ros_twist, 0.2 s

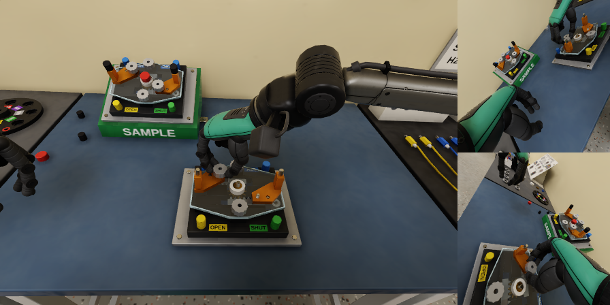R 441 -100 78, 2 2 -100, 70 72 3, 20, tips 15 31 123, 24 66 125, 6 65 124, -10 40 62, -21 39 56. L 428 205 109, 0 0 -100, -77 64 0, 21, tips 15 -28 125, 24 -65 126, 6 -64 126, -10 -40 66, -22 -39 60. Base. Head -16 32. Camera 175 -24 379, 69 -23 -69, -26 -96 6

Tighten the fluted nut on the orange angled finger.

right_twist: {linear: {x: -0.006, y: 0.001, z: 0.001}, angular: {x: 0.00, y: 0.01, z: -1.81}}
right_gripper: {position: 0.004}
right_thumb: {thumb_x: 0.004, thumb_y: 0.050, thumb_z: -0.025}
right_index: {index_x: 0.000, index_y: -0.028, index_z: -0.013}
right_middle: {middle_x: -0.001, middle_y: -0.024, middle_z: -0.009}
right_ring: {ring_x: 0.000, ring_y: 0.000, ring_z: -0.007}
right_little: {little_x: 0.000, little_y: 0.000, little_z: -0.005}
left_twist: {linear: {x: 0.000, y: 0.000, z: 0.000}, angular: {x: 0.00, y: 0.00, z: 0.00}}
left_gripper: {position: 0.021}
left_thumb: {thumb_x: 0.000, thumb_y: 0.000, thumb_z: 0.000}
left_index: {index_x: 0.000, index_y: 0.000, index_z: 0.000}
left_middle: {middle_x: 0.000, middle_y: 0.000, middle_z: 0.000}
left_ring: {ring_x: 0.000, ring_y: 0.000, ring_z: 0.000}
left_little: {little_x: 0.000, little_y: 0.000, little_z: 0.000}
cmd_vel: {linear: {x: 0.000, y: 0.000}, angular: {z: 0.00}}
head: {pan: 0.00, tilt: 0.00}
